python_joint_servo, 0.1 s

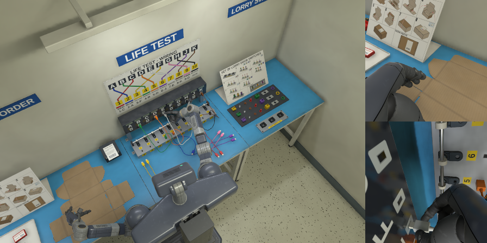R joints 27 60 -13 35 59 -77 110, 727 -285 171, 67 74 -5, -6 0 -100, 5, tips 15 33 124, 15 60 126, 6 45 63, -10 43 56, -22 41 51. L joints 49 24 19 103 35 -94 8, 408 500 180, 49 -42 -77, -65 -76 0, 96, tips 15 12 123, 21 -106 124, 4 -106 125, -13 -107 122, -28 -104 102. Torso joints 599. Base. Camera -353 154 1855, 48 -25 -84, -53 -85 -5
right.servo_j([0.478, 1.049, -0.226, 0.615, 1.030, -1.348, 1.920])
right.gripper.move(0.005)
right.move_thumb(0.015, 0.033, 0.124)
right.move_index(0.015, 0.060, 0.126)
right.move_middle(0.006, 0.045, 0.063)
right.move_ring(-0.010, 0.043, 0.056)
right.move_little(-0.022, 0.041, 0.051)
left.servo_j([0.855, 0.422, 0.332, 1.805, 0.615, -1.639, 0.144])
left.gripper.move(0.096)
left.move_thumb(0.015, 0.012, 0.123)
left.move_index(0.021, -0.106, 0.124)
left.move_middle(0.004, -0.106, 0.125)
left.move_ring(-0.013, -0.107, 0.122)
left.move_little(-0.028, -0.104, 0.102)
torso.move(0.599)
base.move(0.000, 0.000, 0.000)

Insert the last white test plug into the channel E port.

right.servo_j([0.471, 1.073, -0.228, 0.577, 1.030, -1.348, 1.914])
right.gripper.move(0.000)
right.move_thumb(0.016, 0.039, 0.122)
right.move_index(0.016, 0.053, 0.123)
right.move_middle(0.006, 0.045, 0.064)
right.move_little(-0.021, 0.041, 0.051)
